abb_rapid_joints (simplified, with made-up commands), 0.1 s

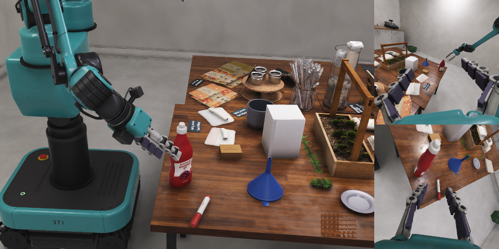R joints 62 51 137 39 90 57, 456 -633 171, 56 30 -77, 76 -55 34, 50. L joints 20 18 160 86 91 115, 423 50 396, 34 -94 -7, -84 -34 42, 116. Torso joints 87. Camera 517 -1475 745, -1 86 -50, 100 3 3
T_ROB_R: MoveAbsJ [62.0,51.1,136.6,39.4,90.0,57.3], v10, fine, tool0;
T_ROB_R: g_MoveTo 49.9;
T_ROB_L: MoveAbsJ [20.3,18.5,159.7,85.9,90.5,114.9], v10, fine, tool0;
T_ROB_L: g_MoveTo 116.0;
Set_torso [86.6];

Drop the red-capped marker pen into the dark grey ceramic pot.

T_ROB_R: MoveAbsJ [57.4,60.4,130.2,29.8,89.6,56.7], v400, fine, tool0;
T_ROB_R: g_MoveTo 35.0;
T_ROB_L: MoveAbsJ [20.3,18.5,159.8,86.0,90.6,114.9], v10, fine, tool0;
